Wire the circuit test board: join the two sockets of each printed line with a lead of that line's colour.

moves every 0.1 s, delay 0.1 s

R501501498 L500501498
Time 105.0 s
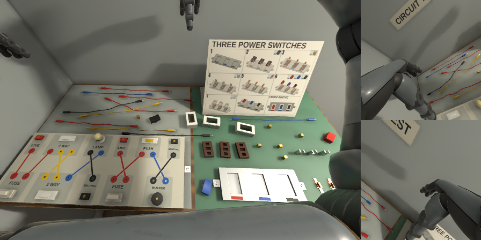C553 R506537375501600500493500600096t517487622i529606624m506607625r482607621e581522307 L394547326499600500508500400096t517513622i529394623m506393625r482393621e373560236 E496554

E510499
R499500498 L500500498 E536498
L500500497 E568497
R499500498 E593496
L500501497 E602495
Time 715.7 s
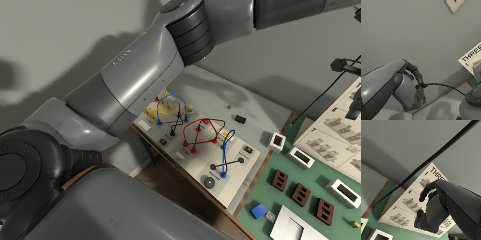C553 R621575314512598484583499555010t517528608i526565609m506544575r487540566e614514212 L594527340493596527440518422000t517464607i525445609m506455563r486457556e498524312 E528552

hold
hold
L493497486
R498499496
L504505505
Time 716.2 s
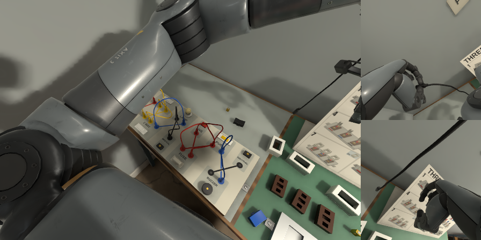C552 R619573311513598486584497555010t517528608i526565609m506544575r487540566e615514210 L592524336494595529440520422000t517464607i525445609m506455563r486457556e498523315 E528552

R508509515 Lt505488495i499514489
L509512517
L502504505
hold
R496497493 L495498494
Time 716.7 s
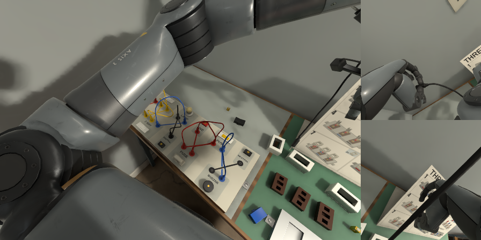C552 R621574315512598484584498555010t517528608i526565609m506544575r487540566e616514215 L594526340493596528440518422000t518464607i525445608m506455563r486457556e500524315 E528552

L498501500500500500500
hold
hold
hold
hold
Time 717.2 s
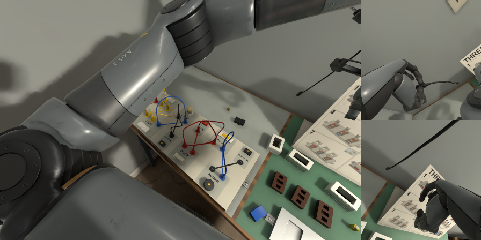C552 R622574315513598485584498555010t517528608i526565609m506544575r487540566e617514217 L595526342493596528440518422000t518465607i525445608m506455563r486457556e500524316 E528552

hold
R499500499
hold
hold
hold
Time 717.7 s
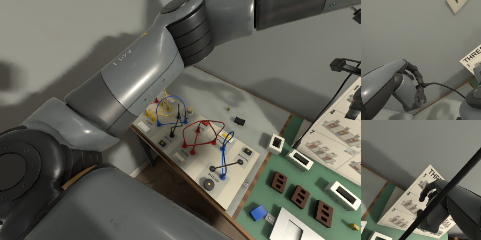C552 R622574316513598485584498555010t517528608i526565609m506544575r487540566e617514217 L595526342493596528440518422000t518465607i525445608m506455563r486457556e501524317 E528552

hold
hold
hold
hold
E492500
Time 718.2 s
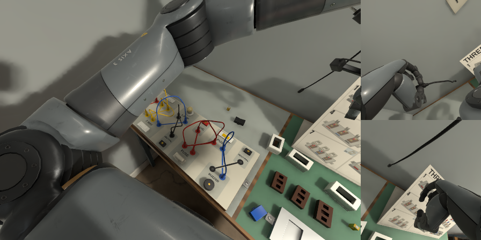C552 R622574316513598485584498555010t517528608i526565609m506544575r487540566e617514218 L595526342493596528440519422000t518465607i525445608m506455563r486457556e501524317 E528552

E469499
E436497
E404496
E381495
E374495
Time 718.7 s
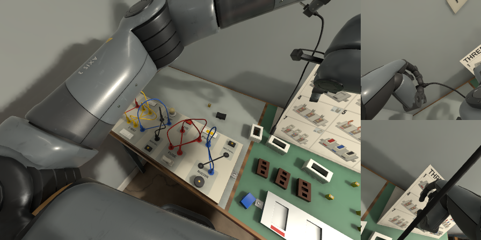C551 R601574340516598488569498572010t517528608i526565609m506544575r487540566e617515243 L568526360487596526459519411000t518465607i525445608m506455563r486457556e482524315 E515551

E382495
E406496
E441497
hold
hold
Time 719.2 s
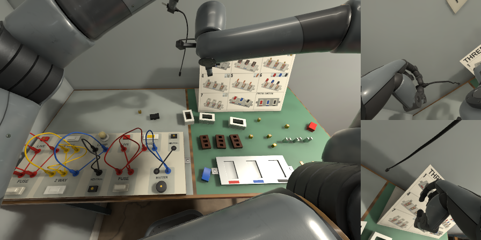C550 R526574377520598499519498598010t517528608i526565609m506544575r487540566e593515305 L488526376475596515514519403000t518465607i525445608m506455563r486457556e441525291 E482550

hold
hold
hold
hold
hold
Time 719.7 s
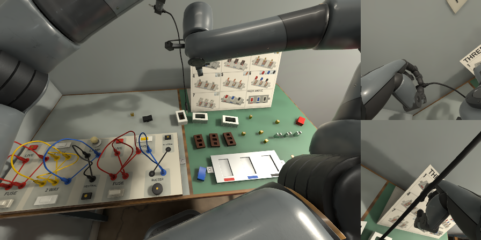C550 R520574378520598499515498599010t517528608i526565609m506544575r487540566e590515308 L483526375474596514518519403000t518465607i525445608m506455563r486457556e439525289 E480550

Lt503488495
hold
hold
hold
hold
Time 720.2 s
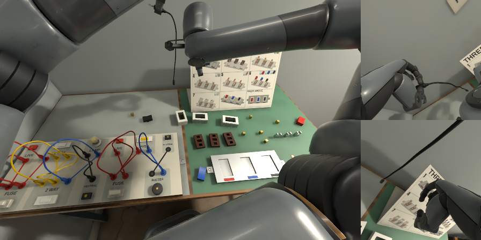C550 R520574378520598499515498599010t517528608i526565609m506544575r487540566e590515308 L483526375474596514518519403000t518465607i525445608m506455563r486457556e439525289 E480550

hold
hold
hold
hold
hold
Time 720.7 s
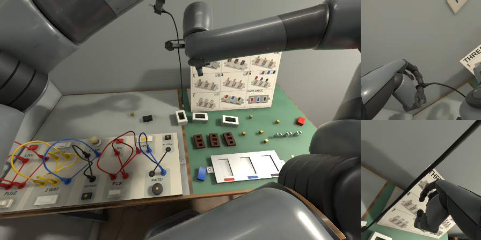C550 R520574378520598499515498599010t517528608i526565609m506544575r487540566e590515308 L483526375474596514518519403000t518465607i525445608m506455563r486457556e439525289 E480550

hold
hold
hold
hold
hold
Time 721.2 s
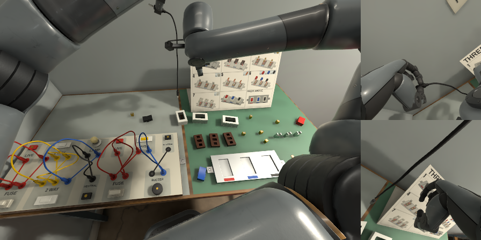C550 R520574378520598499515498599010t517528608i526565609m506544575r487540566e590515308 L483526375474596514518519403000t518465607i525446608m506455563r486457556e439525289 E480550

hold
hold
hold
hold
hold
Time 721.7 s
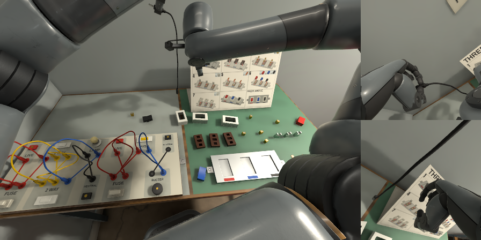C550 R520574378520598499515498599010t517528608i526565609m506544575r487540566e590515308 L483526375474596514518519403000t518465607i525445608m506455563r486457556e439525289 E480550

hold
hold
hold
hold
hold
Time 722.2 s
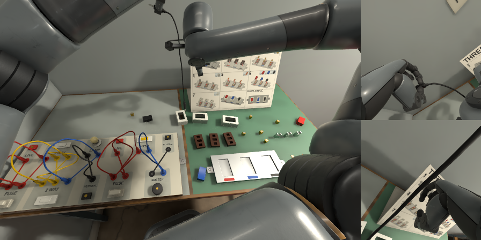C550 R520574378520598499515498599010t517528608i526565609m506544575r487540566e590515308 L483526375474596514518519403000t518465607i525445608m506455563r486457556e439525289 E480550

hold
hold
hold
hold
hold
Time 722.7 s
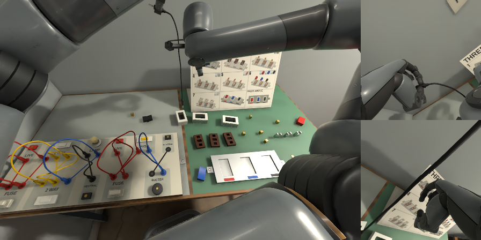C550 R520574378520598499515498599010t517528608i526565609m506544575r487540566e590515308 L483526375474596514518519403000t518465607i525445608m506455563r486457556e439525289 E480550

hold
hold
hold
R496506499500499499500 L500502498499501498500
R492513499500497499500 L500503497498502496500
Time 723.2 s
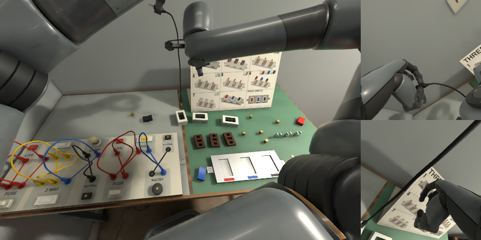C550 R520574378520598499515498599010t517528608i526565609m506544575r487540566e590515308 L483526375474596514518519403000t518465607i525445608m506455563r486457556e439525289 E480550

R489524497499497499500 L498504496497501496500
R489532494499498499500 L497504495
R495531493499499500500 L498504495498499501500
R500523493498500501500 L498505495498499503500
R502512495 L500504495
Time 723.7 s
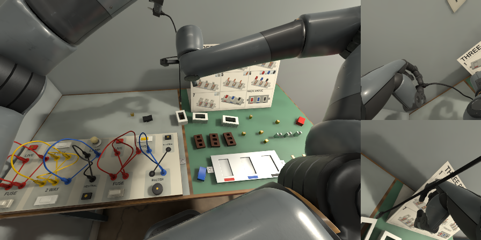C550 R516587376522598499511499599010t517528608i526565609m506544575r487540566e586518313 L482528374478597510518514403000t518465607i525445608m506455563r486457556e437526289 E480550

L500503496
R500500498 L498503496
L497505495
L498515495
L499525496500499499500
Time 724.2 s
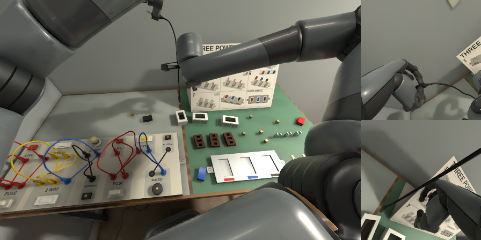C550 R516590375521598497512500599010t517528608i526565609m506544575r487540566e586519313 L481530372477597509518513403000t518465607i525445608m506455563r486457556e436527289 E480550

L496525498t502488495
L493520498499499499500
L488513497499499499500
L483508496
L480507496500499499500
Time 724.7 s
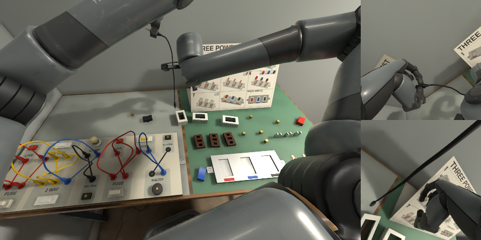C550 R516590375521598497512500599010t517528608i526565609m506544575r487540566e586519313 L478541372478597508520513403000t516464607i525446608m506455563r486457556e430535289 E480550

L479509496499499499500
L478511497499499499500
L476514497e480510493
L472517496499499498500
L468519495
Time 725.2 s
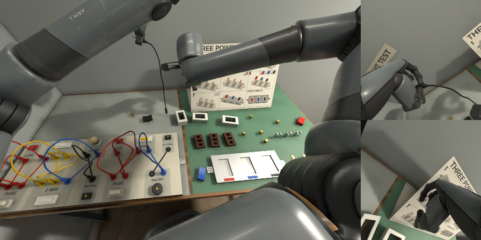C550 R516590375521598497512500599010t517528608i526565609m506544575r487540566e586519313 L466546370479598507521512403000t516464607i525446608m506455563r486457556e419540286 E480550

L465523495499499498500
L463526496499499498500
L463528496499499498500
L463529495500498498500
L464530495500498498500
